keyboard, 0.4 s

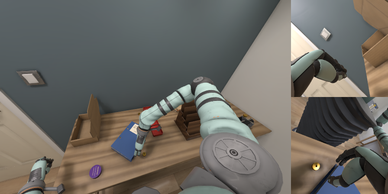R -5 570 257, -6 99 15, -35 12 -93, 39, tips 12 13 104, 20 65 105, 6 65 105. L -424 544 177, -33 77 55, 39 64 -66, 0, tips 11 -33 104, 18 -40 105, 4 -41 105. Base. Camera 645, 3 61 79, 100 -5 0

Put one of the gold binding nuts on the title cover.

R> d26 f9 s2 k7 e11 l2
